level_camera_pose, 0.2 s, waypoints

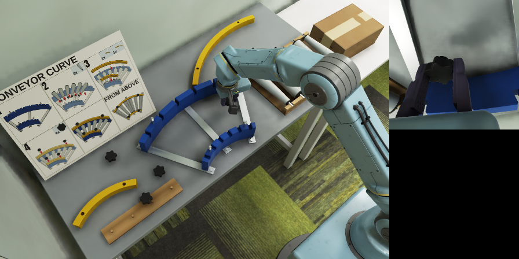R 101 946 678, -1 100 0, -93 0 -37, 31. Base. Camera 993, 0 86 52, 100 0 0
R525737420499600500407500463031 B500500500

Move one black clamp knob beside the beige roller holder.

R540735415500600500408500462000
